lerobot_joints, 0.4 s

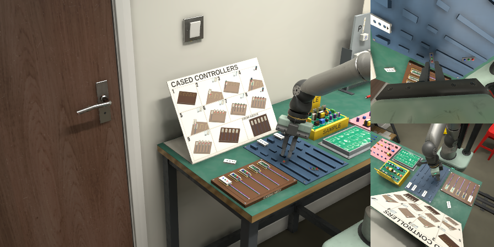R joints 27 1 30 124 18 56 50, 400 80 42, 0 27 -96, -84 -52 -15, 12. Torso joints 283. Camera -548 1130 857, 74 -50 -45, -56 -83 -2
{"j1.pos": 26.5, "j2.pos": 0.9, "j3.pos": 29.9, "j4.pos": 123.6, "j5.pos": 18.4, "j6.pos": 56.2, "j7.pos": 50.0, "grip.pos": 11, "t1.pos": 283.2}

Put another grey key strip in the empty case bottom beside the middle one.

{"j1.pos": 26.3, "j2.pos": 1.4, "j3.pos": 30.0, "j4.pos": 123.6, "j5.pos": 18.0, "j6.pos": 56.0, "j7.pos": 50.8, "grip.pos": 11, "t1.pos": 283.2}
